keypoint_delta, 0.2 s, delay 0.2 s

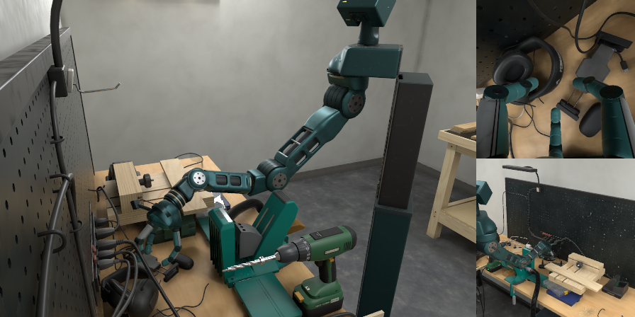R -241 619 801, -34 88 -32, 52 46 72, 66, tips 0 -41 152, 35 20 153, -36 21 152. Camera 1618, 0 38 93, 100 0 0

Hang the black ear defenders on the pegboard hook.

R494516496505503503497497492t500505500i495497500m504498500
